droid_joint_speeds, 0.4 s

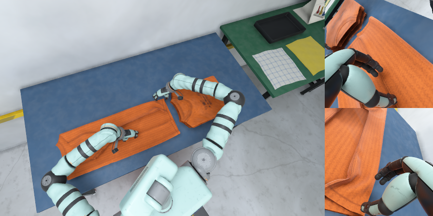R joints 101 92 -98 102 142 -51 -33, 526 -312 877, -2 -2 -100, 51 86 -3, 46, tips 13 10 105, 18 69 105, 3 69 105. L joints 87 41 -63 110 113 -80 8, 420 -28 869, 2 11 -99, 16 98 12, 46, tips 12 -10 105, 18 -69 106, 3 -69 106. Torso joints 154. Base. Camera 159 2 1821, 30 -28 -91, -57 -82 6

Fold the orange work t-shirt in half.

[-0.09, -0.09, 0.08, -0.14, 0.19, -0.13, -0.28, 0.40, 0.000, -0.003, 0.000, 0.000, 0.000, 0.000, 0.000, 0.000, 0.000, 0.08, -0.29, -0.07, -0.05, -0.17, 0.09, 0.21, 0.40, 0.000, 0.003, 0.000, 0.000, 0.000, 0.000, 0.000, -0.003, 0.000, 0.000, 0.000, 0.000, 0.000]
